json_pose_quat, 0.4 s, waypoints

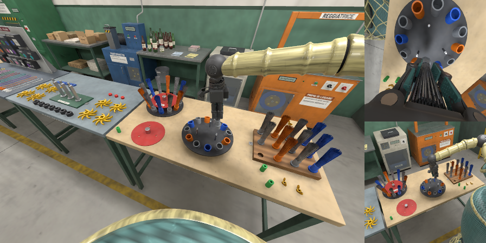R 682 1 216, 3 -19 -98, 100 2 2, 26. Base. Camera 131 23 628, 72 21 -67, 28 -96 0
{"arm": {"position": [0.682, 0.001, 0.216], "rotation": [0.076, 0.699, 0.708, -0.058], "gripper": 0.026}, "base": [0.000, 0.000, 0.000]}

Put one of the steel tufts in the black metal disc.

{"arm": {"position": [0.669, 0.151, 0.226], "rotation": [0.117, 0.694, 0.705, -0.086], "gripper": 0.000}}
